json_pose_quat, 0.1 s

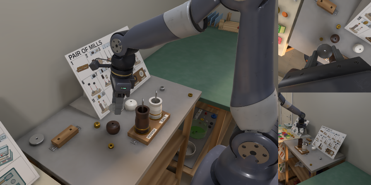R 482 37 175, 11 13 -99, 73 -68 -1, 51. Base. Camera 95 489 648, 45 -68 -58, -83 -55 1
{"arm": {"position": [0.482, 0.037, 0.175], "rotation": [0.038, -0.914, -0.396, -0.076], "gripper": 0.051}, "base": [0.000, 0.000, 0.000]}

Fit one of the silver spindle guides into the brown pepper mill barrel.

{"arm": {"position": [0.462, 0.007, 0.199], "rotation": [0.035, -0.929, -0.359, -0.078], "gripper": 0.041}}
